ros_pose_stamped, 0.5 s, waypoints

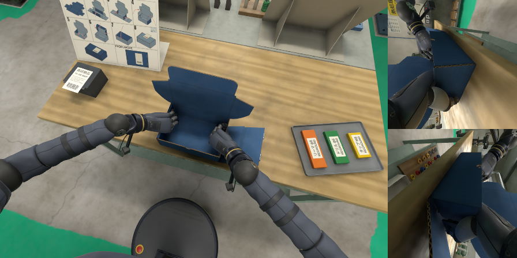R 530 -94 874, 78 -11 -61, 14 99 0, 0, tips 16 33 124, 22 47 124, 5 48 125, -13 50 123, -27 50 109. L 528 126 876, 71 -2 -71, 3 100 0, 5, tips 14 -35 125, 21 -55 126, 4 -55 125, -13 -55 122, -28 -55 110. Base. Camera 254 -60 1527, 37 11 -92, 28 -96 -1
right_pose: {position: {x: 0.5302, y: -0.0942, z: 0.8741}, orientation: {x: 0.061, y: 0.896, z: -0.031, w: 0.439}}
right_gripper: {position: 0.0000}
right_thumb: {thumb_x: 0.0161, thumb_y: 0.0332, thumb_z: 0.1236}
right_index: {index_x: 0.0221, index_y: 0.0466, index_z: 0.1242}
right_middle: {middle_x: 0.0046, middle_y: 0.0482, middle_z: 0.1248}
right_ring: {ring_x: -0.0130, ring_y: 0.0498, ring_z: 0.1231}
right_little: {little_x: -0.0273, little_y: 0.0496, little_z: 0.1086}
left_pose: {position: {x: 0.5284, y: 0.1263, z: 0.8756}, orientation: {x: 0.012, y: 0.924, z: -0.006, w: 0.382}}
left_gripper: {position: 0.0050}
left_thumb: {thumb_x: 0.0137, thumb_y: -0.0351, thumb_z: 0.1246}
left_index: {index_x: 0.0207, index_y: -0.0548, index_z: 0.1257}
left_middle: {middle_x: 0.0043, middle_y: -0.0555, middle_z: 0.1252}
left_ring: {ring_x: -0.0128, ring_y: -0.0552, ring_z: 0.1219}
left_little: {little_x: -0.0284, little_y: -0.0547, little_z: 0.1101}
base: {forward: 0.0000, left: 0.0000, turn_left: 0.000}

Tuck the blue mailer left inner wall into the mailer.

right_pose: {position: {x: 0.5298, y: -0.0959, z: 0.9103}, orientation: {x: 0.065, y: 0.895, z: -0.032, w: 0.441}}
right_gripper: {position: 0.0235}
right_thumb: {thumb_x: 0.0158, thumb_y: 0.0192, thumb_z: 0.1237}
right_index: {index_x: 0.0230, index_y: 0.0647, index_z: 0.1250}
right_middle: {middle_x: 0.0046, middle_y: 0.0655, middle_z: 0.1253}
right_ring: {ring_x: -0.0125, ring_y: 0.0662, ring_z: 0.1225}
right_little: {little_x: -0.0287, little_y: 0.0678, little_z: 0.1091}
left_pose: {position: {x: 0.5300, y: 0.1291, z: 0.8783}, orientation: {x: 0.011, y: 0.921, z: -0.005, w: 0.390}}
left_gripper: {position: 0.0144}
left_thumb: {thumb_x: 0.0138, thumb_y: -0.0309, thumb_z: 0.1243}
left_index: {index_x: 0.0207, index_y: -0.0593, index_z: 0.1249}
left_middle: {middle_x: 0.0048, middle_y: -0.0606, middle_z: 0.1245}
left_ring: {ring_x: -0.0125, ring_y: -0.0593, ring_z: 0.1221}
left_little: {little_x: -0.0283, little_y: -0.0603, little_z: 0.1100}
base: {forward: 0.0000, left: 0.0000, turn_left: 0.001}
